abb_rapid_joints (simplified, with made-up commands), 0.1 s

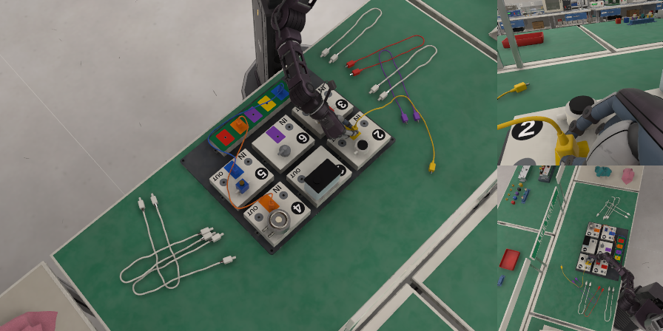R joints -39 12 90 77 86 -53 -3, -7 -610 56, 72 -1 -70, 0 -100 1, 3, tips 14 28 104, 23 49 106, 6 38 53, -8 36 47, -18 35 43. Torso joints 736. Base. Camera -421 -1349 1486, 5 44 -90, 97 -22 -5
MoveAbsJ [-38.9,11.7,90.3,76.7,86.4,-52.7,-2.7], v10, fine, tool0;
g_MoveTo 2.5;
Set_thumb [14.2,28.3,103.6];
Set_index [22.7,49.5,105.6];
Set_middle [5.8,37.5,52.6];
Set_ring [-8.1,35.8,46.6];
Set_little [-18.4,35.4,42.5];
Set_torso [736.2];
Set_base [0.0,0.0,0.0];

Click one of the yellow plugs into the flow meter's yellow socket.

MoveAbsJ [-38.2,12.1,89.9,74.9,86.3,-52.4,-4.2], v80, fine, tool0;
g_MoveTo 0.0;
Set_thumb [15.2,47.2,96.6];
Set_index [16.5,29.3,96.6];
Set_middle [5.8,37.5,52.5];
Set_ring [-8.2,35.6,46.7];
Set_little [-18.2,35.4,42.5];
Set_base [-0.1,0.0,0.0];
